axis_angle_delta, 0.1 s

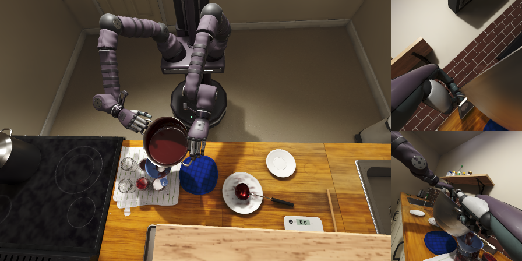R 726 -155 222, 21 71 -67, 55 48 68, 0, tips 59 114 87, 21 43 84, 4 46 80, -11 41 83, -29 40 53. L 860 57 256, 60 -7 -80, -76 26 -59, 0, tips 10 -44 137, 19 -39 137, 3 -64 139, -13 -51 136, -27 -54 121. Camera 1077 125 1003, -39 -8 -92, -4 100 -7

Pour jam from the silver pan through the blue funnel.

right position: -0.2 0.0 -0.2; rotation: -0.81 0.58 0.00 5.2; gripper: 0.0; thumb: 0.0 0.0 0.0; index: 0.0 -0.1 -0.4; middle: 0.1 -0.1 -0.6; ring: 0.0 -0.1 -1.2; little: 0.0 0.0 0.0
left position: -0.1 0.0 0.8; rotation: 0.24 0.70 -0.67 0.8; thumb: 0.9 -2.4 -1.1; index: 0.0 1.0 -0.6; middle: 0.1 0.6 -0.2; ring: 0.0 0.0 0.0
